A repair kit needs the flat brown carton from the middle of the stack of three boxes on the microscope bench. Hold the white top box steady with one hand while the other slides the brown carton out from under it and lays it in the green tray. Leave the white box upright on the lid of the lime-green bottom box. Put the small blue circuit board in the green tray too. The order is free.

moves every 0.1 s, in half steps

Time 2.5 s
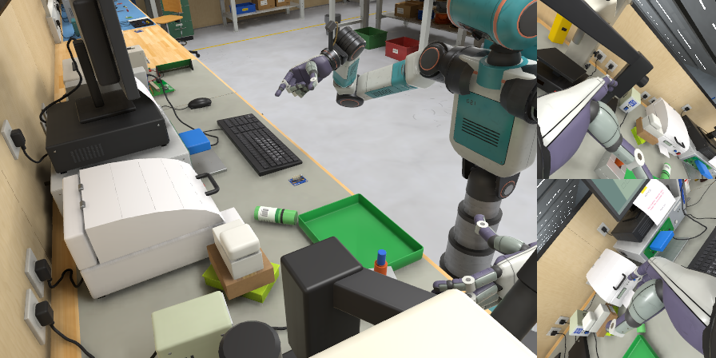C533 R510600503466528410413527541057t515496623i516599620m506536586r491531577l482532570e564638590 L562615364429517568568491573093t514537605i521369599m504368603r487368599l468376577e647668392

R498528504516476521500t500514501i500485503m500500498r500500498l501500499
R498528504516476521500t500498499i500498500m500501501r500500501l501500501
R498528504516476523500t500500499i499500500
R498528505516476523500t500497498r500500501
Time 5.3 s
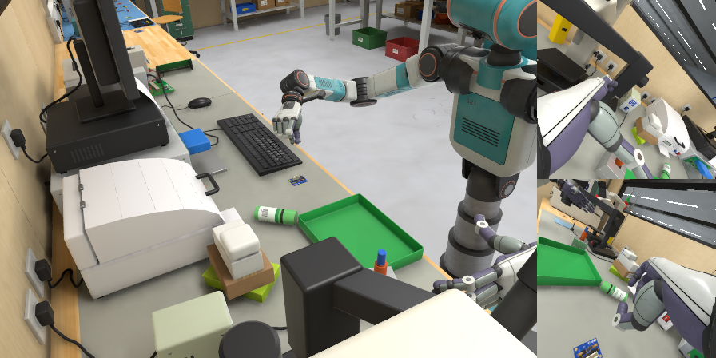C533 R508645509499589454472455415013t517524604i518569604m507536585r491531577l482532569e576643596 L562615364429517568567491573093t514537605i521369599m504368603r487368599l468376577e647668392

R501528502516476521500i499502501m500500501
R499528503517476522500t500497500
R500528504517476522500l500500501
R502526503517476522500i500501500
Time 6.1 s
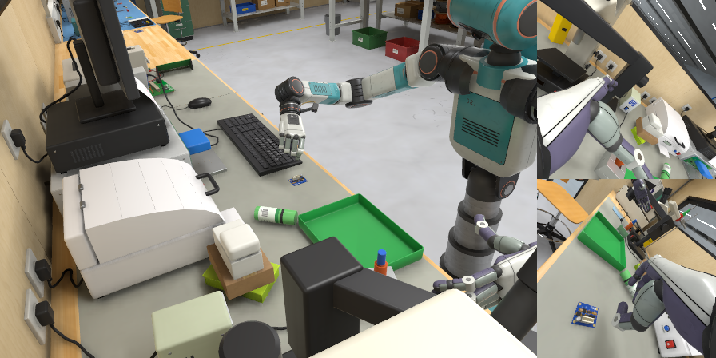C533 R508658511482595474518477404018t517522604i517573605m507536587r491531578l482532570e570642593 L562615364429517568567491573093t514537605i521369599m504368603r487368599l468376577e647668392

R503532505516476521500
R500536509516476521500
R499546514516476521500
R497558523515478519500
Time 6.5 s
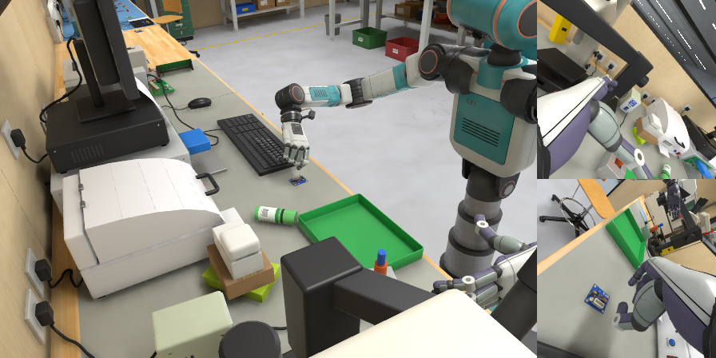C533 R507668514471594481537493408018t517522604i517573605m507536587r491531578l482532570e570642592 L562615364429517568567491573093t514537605i521369599m504368603r487368599l468376577e647668392

R497556523512484514500
R496542518508490509500
R499522510
R500506504
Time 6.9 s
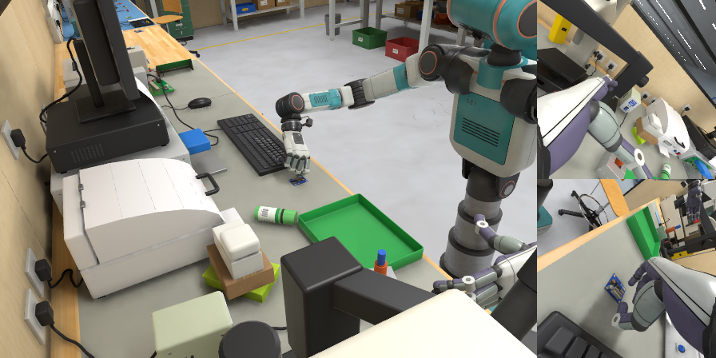C533 R507675517467593483544500410018t517522604i517573605m507536587r491531578l482532570e572643593 L562615364429517568567491573093t514537605i521369599m504368603r487368599l468376577e647668392

R501500502
R501500502501500502500
hold
R500498500500500500500
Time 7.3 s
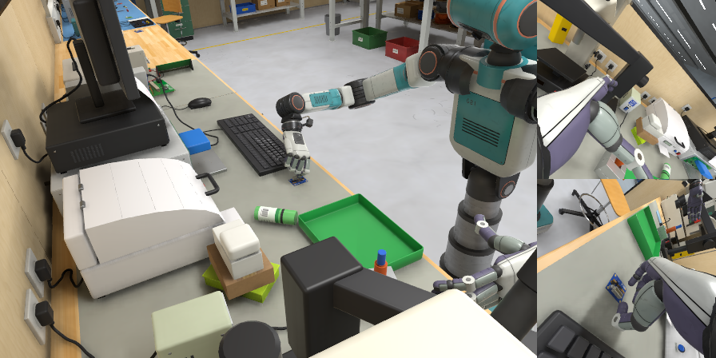C533 R507675517466593484544500410018t517522604i517573605m507536587r491531578l482532570e572643593 L562615364429517568567491573093t514537605i521369599m504368603r487368599l468376577e647668392

R502506499t500504500i500496500
R502516499500502500500t500505500i500495500
R503524501
R503524501i501496500
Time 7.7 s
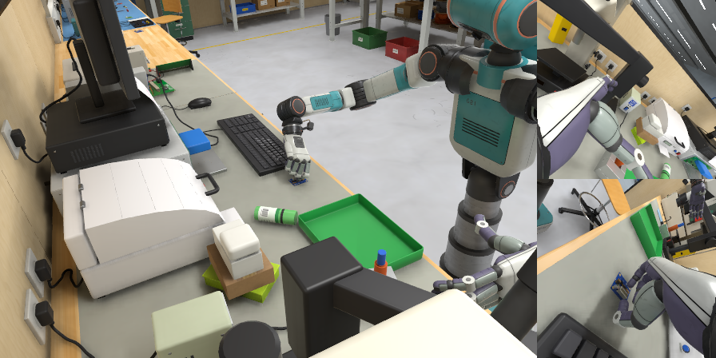C533 R507678517466593484543500410012t517526604i517569605m507536587r491531578l482532570e573644593 L562615364429517568567491573093t514537605i521369599m504368603r487368599l468376577e647668392

R502518499t500502500
R500508500i500498500
Rt500500499i500498499m500500499r500500499
Rt501502498i501495498m500498496r500499496l501499497
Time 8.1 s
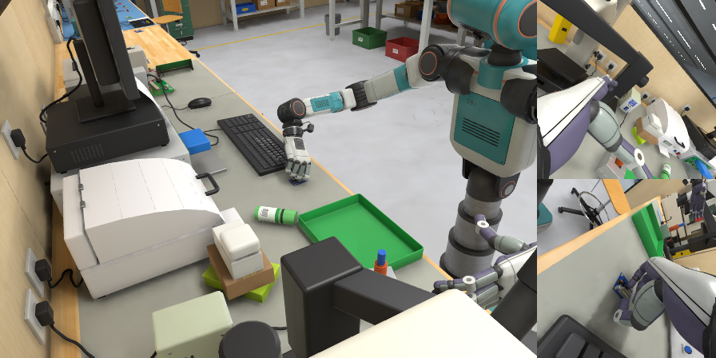C533 R507680517466593484543500410008t517528604i518566604m507536586r491531578l482532570e573645593 L562615364429517568567491573093t514537605i521369599m504368603r487368599l468376577e647668392

Rt501504498i501493498l502499496
Rt501505498m500498496r500499496
Rt500505499i500496500m500498496r500499496l502500496
Rt500506499i500496500m500498496r500499496l501500496
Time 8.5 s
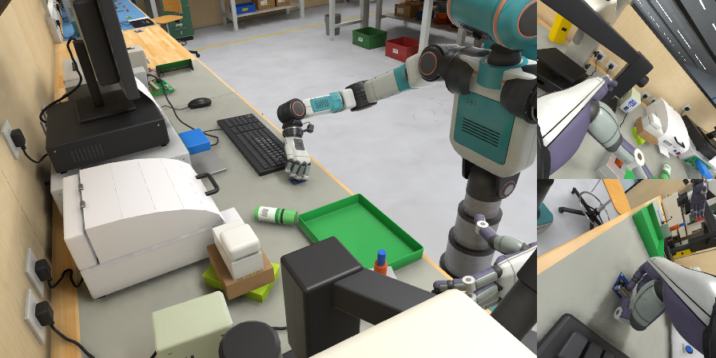C533 R507681517466593484543500410000t518533602i519559602m507533581r492530574l483531565e573645593 L562615364429517568567491573093t514537605i521369599m504368603r487368599l468376577e647668392

Rt500505499i500496500m500499496r500499496
Rt500505499i500496500m500499496r500499496l501499496
R500498500t501505499i501496500m500499496r500499496l501500496
R500496500t501506499i501496499m500499496r500499496
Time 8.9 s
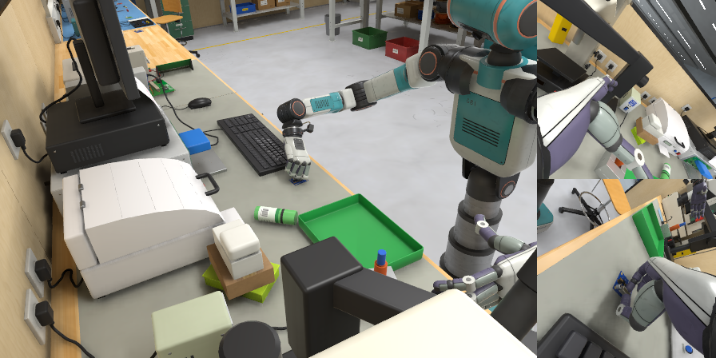C533 R507680517466593484543500410000t518537603i520556602m507532576r492528569l484531560e573645593 L562615364429517568567491573093t514537605i521369599m504368603r487368599l468376577e647668392

R502492499t501506498i501495498m500499496r500499496l500500497
R502484499t500504499i500496499r500500496l500500498
R502472496t500501499i500497499m500501498r500501498l500500501
R505462493m500502500
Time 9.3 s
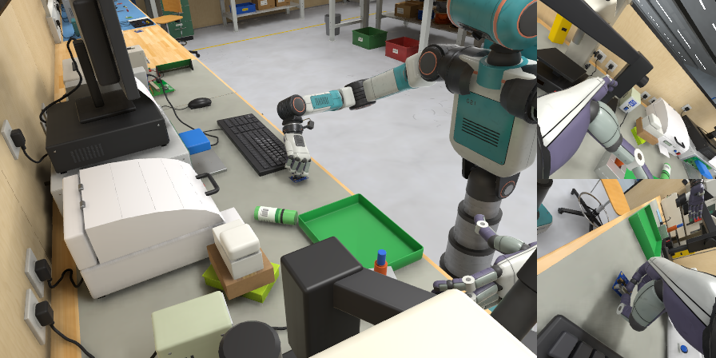C533 R507676517466593484543500410000t518537604i519557603m507532573r492528567l483531558e573643593 L562615364429517568567491573093t514537605i521369599m504368603r487368599l468376577e647668392

R506454490m500502502l500500504
R507450487m500501503r500501500
R506462490
R503476494
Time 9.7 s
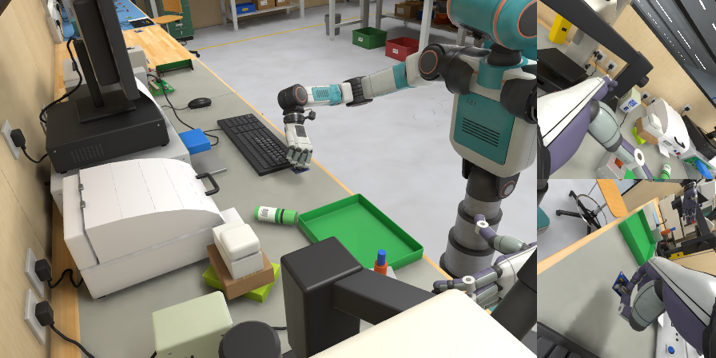C533 R508668515466593484543500410000t518537604i519557603m507533575r492529568l483531560e570641593 L562615364429517568567491573093t514537605i521369599m504368603r487368599l468376577e647668392

R501488497
hold
hold
R503500498499502498500
R507500489499506498500
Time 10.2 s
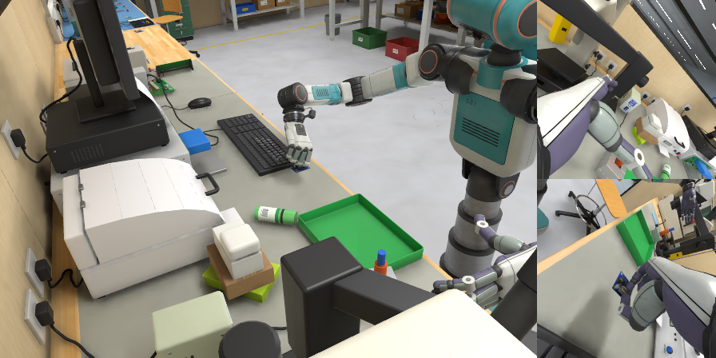C533 R509666514466593484542500409000t518537604i519557603m507533575r492529568l483531561e570640593 L562615364429517568567491573093t514537605i521369599m504368603r487368599l468376577e647668392

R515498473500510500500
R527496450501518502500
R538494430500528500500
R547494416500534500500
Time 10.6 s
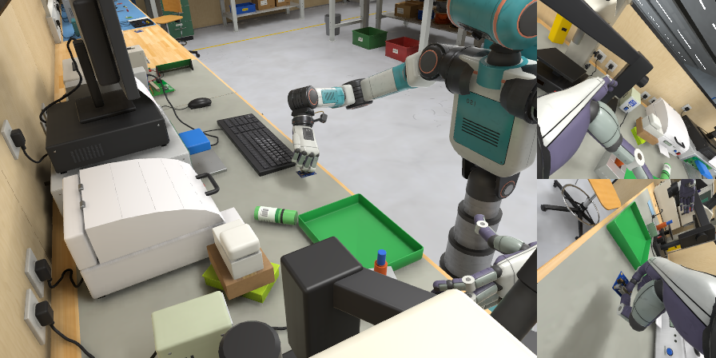C533 R514666504465593489529500404000t518537604i519557603m507533575r492529568l483531561e569643591 L562615364429517568567491573093t514537605i521369599m504368603r487368599l468376577e647668392

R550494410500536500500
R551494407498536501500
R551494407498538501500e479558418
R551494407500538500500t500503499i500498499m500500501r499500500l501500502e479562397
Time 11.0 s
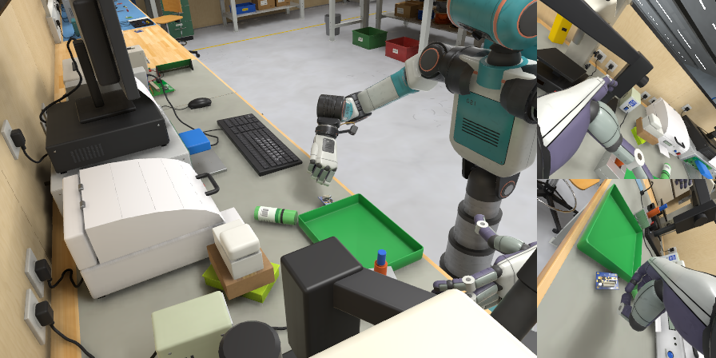C533 R525665484463593499502500400000t518538602i520554602m507533575r492529568l483531561e565653578 L562615364429517568567491573093t514537605i521369599m504368603r487368599l468376577e647668392

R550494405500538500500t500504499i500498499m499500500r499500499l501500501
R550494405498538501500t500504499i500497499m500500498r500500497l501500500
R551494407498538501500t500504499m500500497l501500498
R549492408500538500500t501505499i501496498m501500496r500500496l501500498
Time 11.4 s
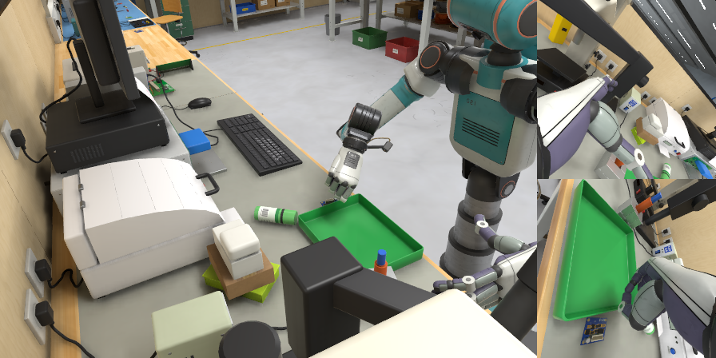C533 R534664467464593508478500403000t518541602i520553602m507533575r492529568l483531560e561663551 L562615364429517568567491573093t514537605i521369599m504368603r487368599l468376577e647668392

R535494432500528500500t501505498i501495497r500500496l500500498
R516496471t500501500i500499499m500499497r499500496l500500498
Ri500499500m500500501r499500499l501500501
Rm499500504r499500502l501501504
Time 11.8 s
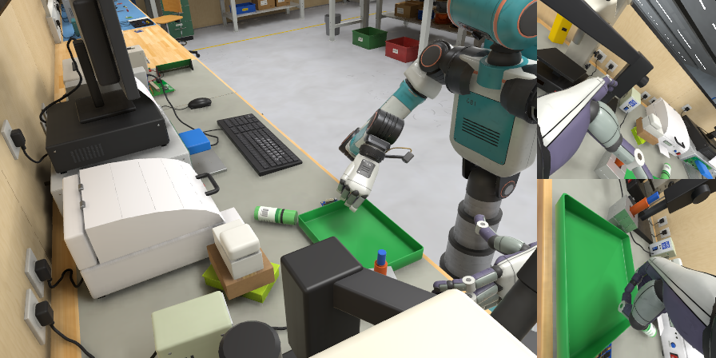C533 R540663455465593514462500407000t518541603i520553602m507533571r492529564l483530557e561665537 L562615364429517568567491573093t514537605i521369599m504368603r487368599l468376577e647668392

Rm500501505r500501503l501501505
Ri500499499r500500503
R498498505500498500500t500498500i500503500m500501503r500500503l501500504
R496500514499492498500t500492502i499510502m499502507r500500505l500500505
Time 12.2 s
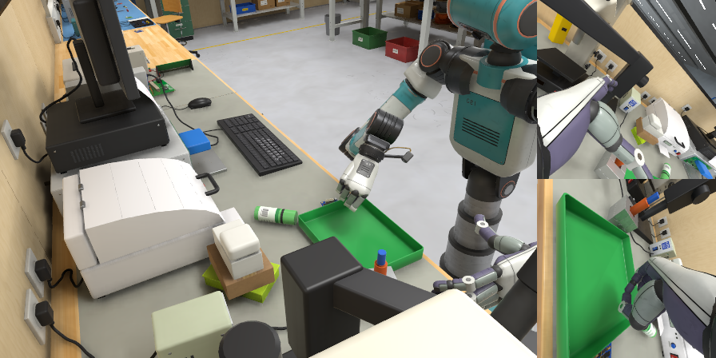C533 R540663456465593514463500407000t518541603i520554602m507533576r492529569l483531562e561665538 L562615364429517568567491573093t514537605i521369599m504368603r487368599l468376577e647668392

R490500527500484496500t499487502i498515503m499502506r499501507l500500504
R485500538500478496500t500488501i498513502m500503505r499502506l500500505
R481502548499474494500t500491501m500501503r500501503l500500504
R479502553501470493500t500496499i499503500m500501503r500501502
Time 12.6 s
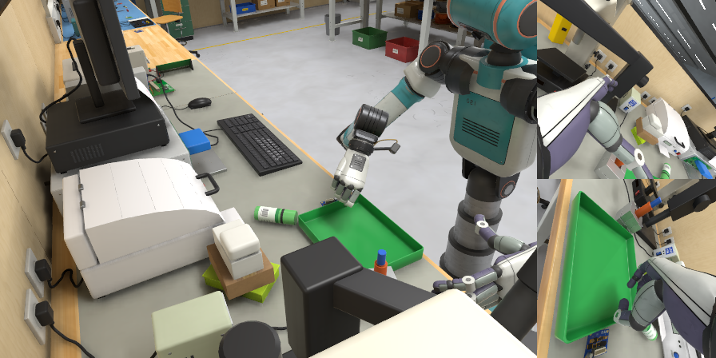C533 R537663463467594508478501403010t517528605i518568605m507536583r491531577l482531567e561663550 L562615364429517568568491573093t514537605i521369599m504368603r487368599l468376577e647668392

R479502556501468493500l500501502
R479502556500466491500m500500502l500501502
R478502554498466492500
R478502554498468492500m500500502l500501502
